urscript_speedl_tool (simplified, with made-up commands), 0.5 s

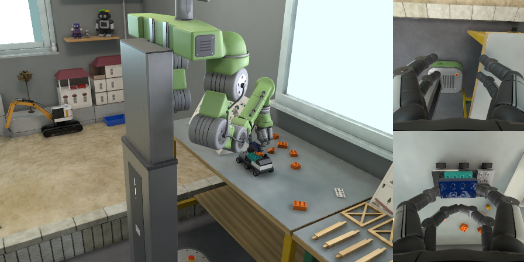R 287 674 1413, 1 100 1, -49 0 87, 57, tips 19 -37 146, 18 36 146, -18 5 139, -18 -6 140. L -230 739 1843, 0 100 0, 86 0 50, 72, tips 18 44 147, 18 -44 146, -18 -43 147, -18 43 147. Base. Camera 798, 1 40 92, 100 -2 0

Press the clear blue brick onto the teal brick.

right: speedl(in_tool([0.003, 0.000, 0.031, 0.00, 0.00, 0.02]), a=5)
right: rq_move(170)
right: set_thumb([0.000, 0.000, 0.000])
right: set_index([0.000, 0.000, 0.000])
right: set_middle([0.000, 0.000, 0.000])
right: set_ring([0.000, 0.000, 0.000])
left: speedl(in_tool([0.000, 0.001, 0.000, 0.00, 0.00, 0.00]), a=5)
left: rq_move(110)
left: set_thumb([0.000, 0.000, 0.000])
left: set_index([0.000, 0.000, 0.000])
left: set_middle([0.000, 0.000, 0.000])
left: set_ring([0.000, 0.000, 0.000])
set_base([0.000, 0.000, 0.000])
